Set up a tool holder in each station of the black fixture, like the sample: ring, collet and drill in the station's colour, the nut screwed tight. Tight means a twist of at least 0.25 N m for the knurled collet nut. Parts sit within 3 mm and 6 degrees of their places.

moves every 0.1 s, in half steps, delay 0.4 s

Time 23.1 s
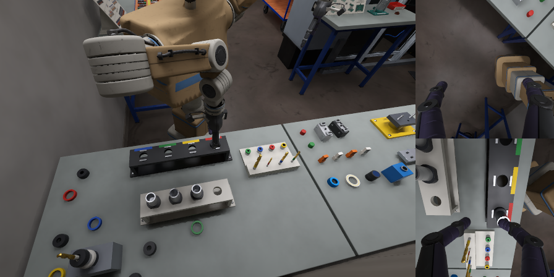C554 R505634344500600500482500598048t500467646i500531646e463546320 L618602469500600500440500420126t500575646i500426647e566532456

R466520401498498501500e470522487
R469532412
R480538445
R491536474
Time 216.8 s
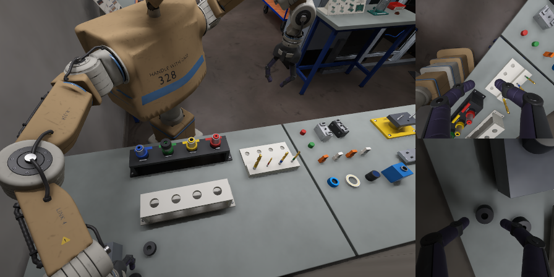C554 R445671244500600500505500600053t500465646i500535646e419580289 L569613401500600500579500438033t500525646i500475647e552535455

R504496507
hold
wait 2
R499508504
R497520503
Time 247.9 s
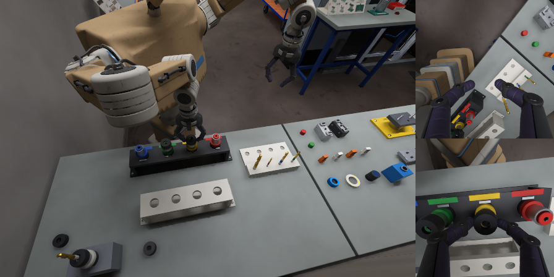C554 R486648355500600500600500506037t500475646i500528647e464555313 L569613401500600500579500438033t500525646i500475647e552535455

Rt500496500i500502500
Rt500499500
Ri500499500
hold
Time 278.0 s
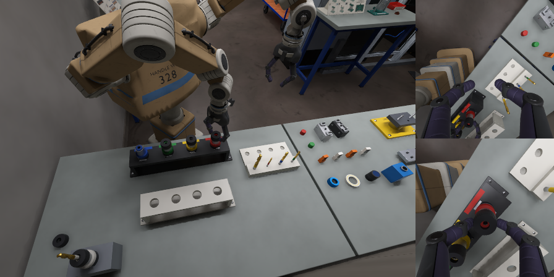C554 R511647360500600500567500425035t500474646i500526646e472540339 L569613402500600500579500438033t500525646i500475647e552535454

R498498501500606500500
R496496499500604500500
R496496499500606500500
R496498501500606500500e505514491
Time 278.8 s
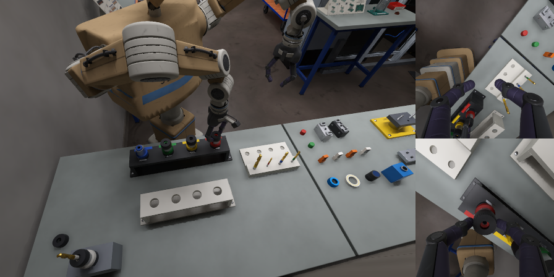C554 R511647360500600501420500440035t500474646i500526646e473548330 L569613402500600500579500438033t500525646i500475647e552535455

R496498499500608500500
R498496501499606502500
R498496501499604502500e504514495
R496498499500606500500
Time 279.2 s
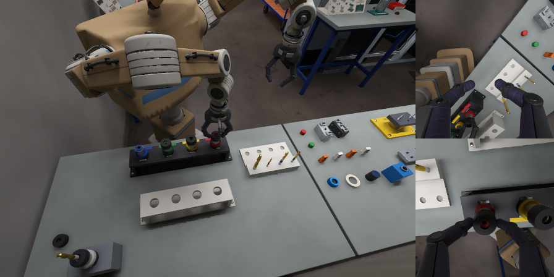C554 R511647360500600500400500503035t500474646i500526646e474550329 L569613402500600500579500438033t500525646i500475647e552535455

R496498499500608500500
R496496499500608500500
R496496501500604500500e501500502
R498498501500606500500
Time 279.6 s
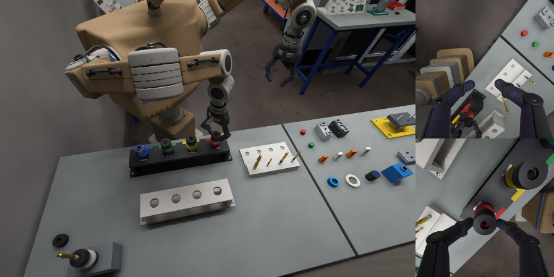C554 R511647360500600500439500579035t500474646i500526646e475555326 L569613402500600500579500438033t500525646i500475647e552535455

R498496501500606500500e502502501
R496496499500606500500e499496502
R496498501500608500500
R498496501500606500500e500500500
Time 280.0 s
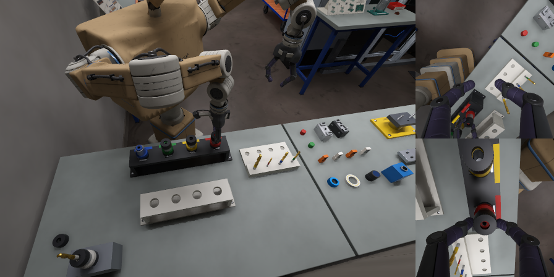C554 R511647360500600500513500599035t500474646i500526646e475557325 L569613402500600500579500438033t500525646i500475647e552535455

R498496499500604500500e499498502
R496498501500606500500
R496496501500604500500
R498496499500600500500e502514492
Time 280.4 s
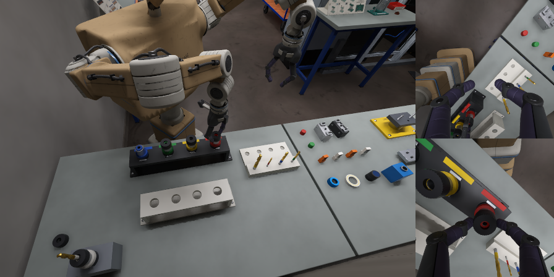C554 R511647360500600500579500561035t500474646i500526646e475557325 L569613402500600500579500438033t500525646i500475647e552535455

R498498499500564500500
hold
hold
hold
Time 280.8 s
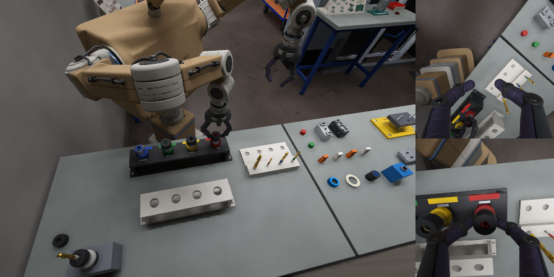C554 R511647360499600500600501498035t500474646i500526646e475559325 L569613402500600500579500438033t500525646i500475647e552535455

Rt500507498i500490497
Rt500501500i500500501
Rt500498500i500502500
Rt500496500i500504500
Rt500494500i500507500
Rt500494500i500506500
Rt500497500i500504500
hold
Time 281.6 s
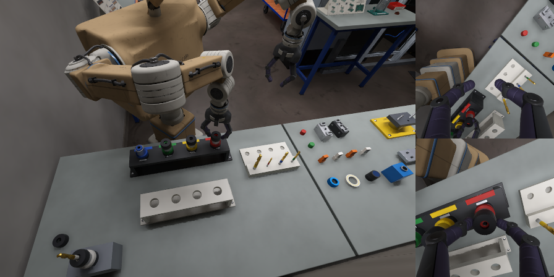C554 R511647360499600500598501480039t500472646i500527647e476560324 L569613402500600500579500438033t500525646i500475647e552535454

hold
hold
R496494501500486500500
R496490501500470500500
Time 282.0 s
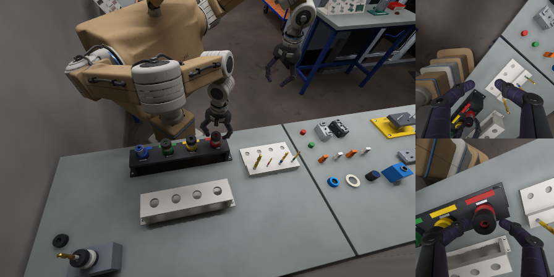C554 R511647360499600500598501480050t500466646i500533647e476560324 L569613402500600500579500438033t500525646i500475647e552535454

R498488501501452498500
R498486499501444498500
R496480499500456500500
R496472501500474500500e492472508
R498466501500496500500e489466509
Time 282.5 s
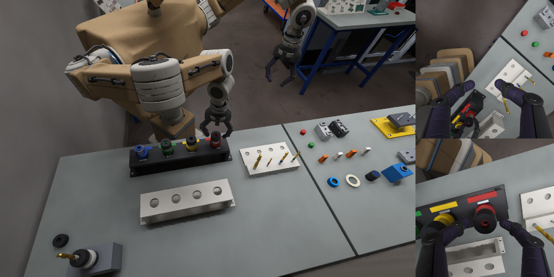C554 R511646360500600500600500501051t500466646i500533647e475558325 L569613402500600500579500438033t500525646i500475647e552535454

R498464501500516500500e489468509
R498470501500538500500e491480504
R496480499500554500500e496494499
R496488499500552500500e499502498
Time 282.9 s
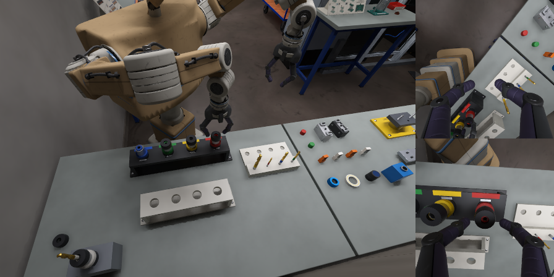C554 R510641360500600500598500521051t500466646i500533647e473553326 L569613402500600500579500438033t500525646i500475647e552535454

R498494499500538500500
R498496499500520500500
hold
hold
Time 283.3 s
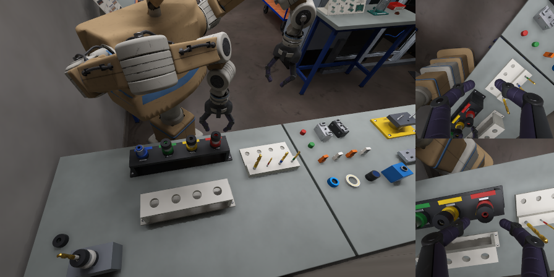C554 R510637360500600500599500488051t500466646i500533647e472550326 L569613402500600500579500438033t500525646i500475647e552535454

hold
B500499494
B500498484
B499497472
B499495460
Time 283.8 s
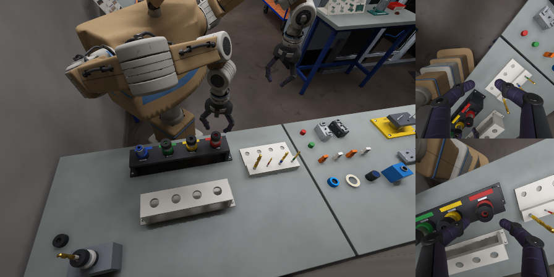C554 R511637360500600500598500480051t500466646i500533647e472550326 L569613402500600500579500438033t500525646i500475647e552535454

B499494449
B498493440
B498492434
B498491427
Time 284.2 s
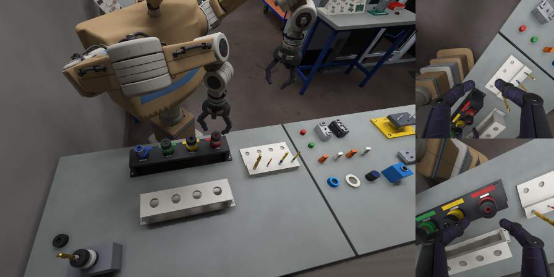C554 R506637356500600500597500474051t500466646i500533647e463550324 L567613394500600500575500434033t500525646i500475647e553535446

B497490422
B497490420
B498491421
B498491425
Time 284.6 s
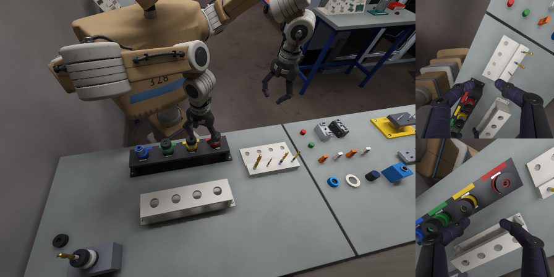C554 R491637346500600500590500457051t500466646i500533647e442550322 L558613372500600500562500421033t500525646i500475647e553535424

B497491428
B498492433
R497498503 B498493440
B498494450
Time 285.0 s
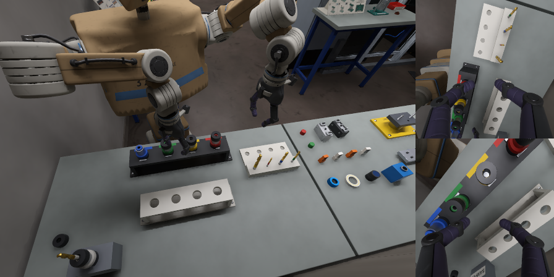C554 R469637337500600500578500437051t500466646i500533647e416550325 L540613346500600500542500409033t500525646i500475647e548535398

B499495462
B500497472
B500498484
hold
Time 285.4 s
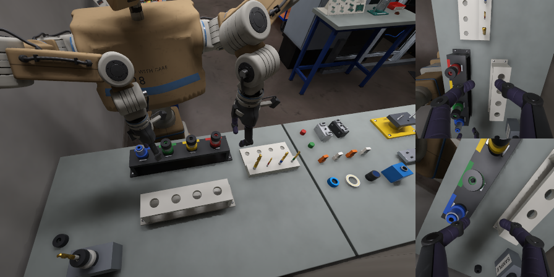C554 R451637334500600500566500424051t500466646i500533647e400550330 L523613331500600500525500403033t500525646i500475647e542535384

hold
hold
R498498499500486500500t500499500i500501500 B500500500
R494500492500470500500
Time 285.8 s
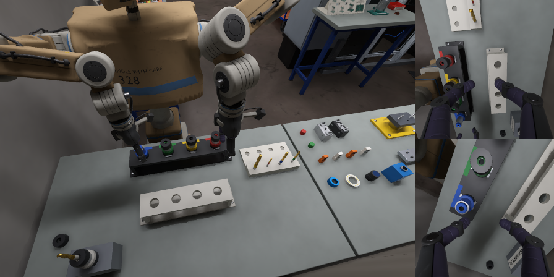C554 R442637333500600500559500419051t500466646i500533647e391550334 L513613324500600500516500401033t500525646i500475647e536535375

R485506473500458500500
R477512450500454500500t500499500
R464518430500470500500
R455522417498486499500
